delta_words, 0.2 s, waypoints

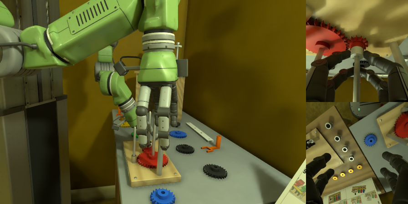R 22 122 336, 9 100 -2, 24 0 97, 100, tips 18 -58 146, 18 58 146, -18 58 146, -18 -58 146. L 9 269 628, 56 82 14, -25 0 97, 20, tips 18 18 146, 18 -18 146, -18 -7 143, -18 7 143. Base. Camera 335, 1 20 98, 100 -5 0

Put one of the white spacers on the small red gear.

R right 0 open 1t500500500i500500501m500500501r500500501 L up 16 open 3t500502500i500498500m500498500r500502500 B500500500
